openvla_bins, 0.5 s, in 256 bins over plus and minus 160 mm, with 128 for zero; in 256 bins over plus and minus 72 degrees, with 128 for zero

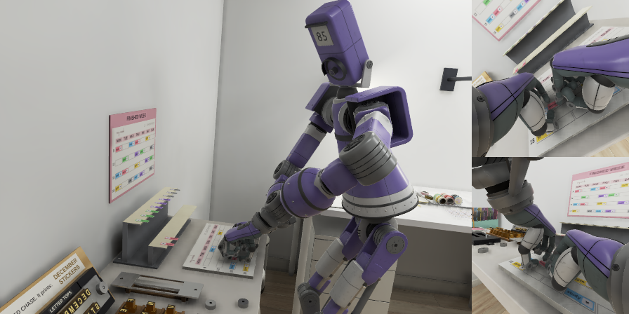R 5 293 1051, -37 80 -47, -81 -53 -25, 0, tips 21 44 80, 17 49 125, 6 43 74, -10 40 66. L -4 308 1023, -14 98 17, 98 16 -12, 9, tips 17 -30 106, 18 -65 107, 6 -43 74, -10 -40 66. Base. Camera 519, 8 -98 -21

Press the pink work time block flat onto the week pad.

126 114 126 128 128 128 0 128 128 128 128 128 128 128 128 128 128 128 128 101 103 123 131 97 122 26 128 128 128 128 128 128 128 128 128 128 128 128 128 128 128
